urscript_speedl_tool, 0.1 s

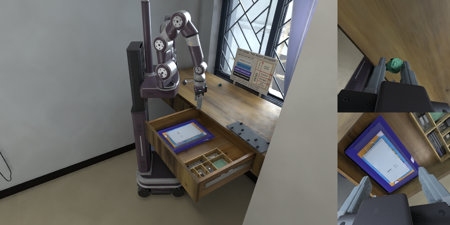R 178 631 1107, 1 100 0, 1 0 -100, 94. L 31 740 1825, 1 100 -8, 98 -3 -18, 32. Base. Camera 1696, 0 54 84, 100 1 0

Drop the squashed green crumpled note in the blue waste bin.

speedl(in_tool([0.000, 0.000, 0.000, 0.00, 0.00, 0.00]), a=5) # right
rq_move(0) # right
speedl(in_tool([-0.047, -0.275, 0.007, -0.08, -0.06, -1.14]), a=5) # left
rq_move(200) # left
set_base([0.000, 0.000, 0.00])
